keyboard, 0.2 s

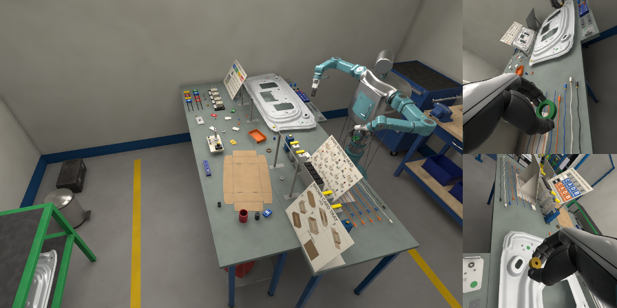R 759 1231 2094, 0 100 0, -46 0 -89, 18, tips 15 29 124, 24 62 125, 6 62 125. L 927 1222 1472, -1 100 1, 80 1 -60, 37, tips 15 -19 125, 24 -71 126, 6 -71 125. Base. Camera 1466, 0 69 73, 100 0 0

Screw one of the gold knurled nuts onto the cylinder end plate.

R> a1 r8 w17 q2 x15 L> x15 index 0 -1 0
